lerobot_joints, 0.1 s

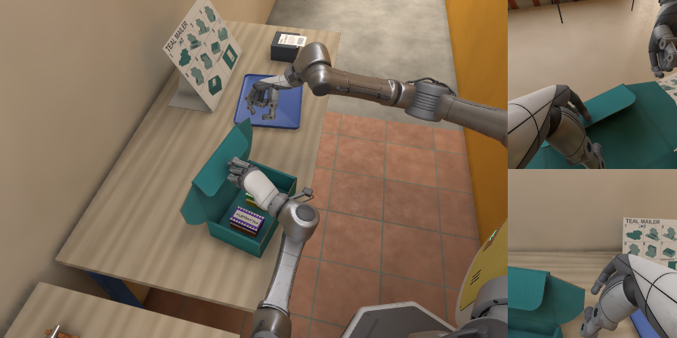R joints 53 38 -36 91 53 -65 56, 782 -122 209, -2 50 -87, 100 4 0, 12, tips 16 30 122, 18 71 124, 7 47 80, -11 43 71. L joints 42 32 -69 96 -49 -70 109, 713 64 167, 86 -7 -51, -52 -11 -85, 25, tips 15 -23 122, 17 -82 122, 7 -47 80, -11 -43 71. Torso joints 713. Base. Camera 272 492 957, 41 -47 -78, -78 -63 -3
{"right_j1.pos": 52.8, "right_j2.pos": 37.5, "right_j3.pos": -35.9, "right_j4.pos": 90.8, "right_j5.pos": 53.4, "right_j6.pos": -64.7, "right_j7.pos": 55.6, "right_grip.pos": 12, "right_thumb_x.pos": 16.4, "right_thumb_y.pos": 30.5, "right_thumb_z.pos": 121.9, "right_index_x.pos": 18.2, "right_index_y.pos": 71.0, "right_index_z.pos": 123.8, "right_middle_x.pos": 6.5, "right_middle_y.pos": 47.0, "right_middle_z.pos": 79.9, "right_ring_x.pos": -10.7, "right_ring_y.pos": 43.5, "right_ring_z.pos": 71.4, "left_j1.pos": 41.6, "left_j2.pos": 32.3, "left_j3.pos": -68.9, "left_j4.pos": 95.7, "left_j5.pos": -49.4, "left_j6.pos": -70.3, "left_j7.pos": 108.8, "left_grip.pos": 24, "left_thumb_x.pos": 15.1, "left_thumb_y.pos": -22.9, "left_thumb_z.pos": 122.2, "left_index_x.pos": 16.6, "left_index_y.pos": -81.5, "left_index_z.pos": 122.4, "left_middle_x.pos": 7.1, "left_middle_y.pos": -47.3, "left_middle_z.pos": 79.5, "left_ring_x.pos": -10.7, "left_ring_y.pos": -43.2, "left_ring_z.pos": 70.9, "t1.pos": 712.6, "forward.pos": 0.0, "left.pos": 0.0, "turn_left.pos": 0.0}

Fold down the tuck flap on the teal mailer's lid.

{"right_j1.pos": 52.9, "right_j2.pos": 37.5, "right_j3.pos": -36.0, "right_j4.pos": 90.7, "right_j5.pos": 53.5, "right_j6.pos": -64.6, "right_j7.pos": 55.5, "right_grip.pos": 12, "right_thumb_x.pos": 16.5, "right_thumb_y.pos": 30.2, "right_thumb_z.pos": 121.9, "right_index_x.pos": 18.1, "right_index_y.pos": 71.0, "right_index_z.pos": 123.8, "right_middle_x.pos": 6.4, "right_middle_y.pos": 47.4, "right_middle_z.pos": 79.8, "right_ring_x.pos": -10.7, "right_ring_y.pos": 42.8, "right_ring_z.pos": 71.5, "left_j1.pos": 41.6, "left_j2.pos": 32.3, "left_j3.pos": -68.9, "left_j4.pos": 95.6, "left_j5.pos": -49.2, "left_j6.pos": -70.1, "left_j7.pos": 108.8, "left_grip.pos": 25, "left_thumb_x.pos": 14.9, "left_thumb_y.pos": -23.4, "left_thumb_z.pos": 121.8, "left_index_x.pos": 16.6, "left_index_y.pos": -81.6, "left_index_z.pos": 123.4, "left_middle_x.pos": 7.1, "left_middle_y.pos": -47.3, "left_middle_z.pos": 80.2, "left_ring_x.pos": -10.7, "left_ring_y.pos": -43.2, "left_ring_z.pos": 71.1, "t1.pos": 712.5, "forward.pos": -0.1, "left.pos": 0.0, "turn_left.pos": 0.0}
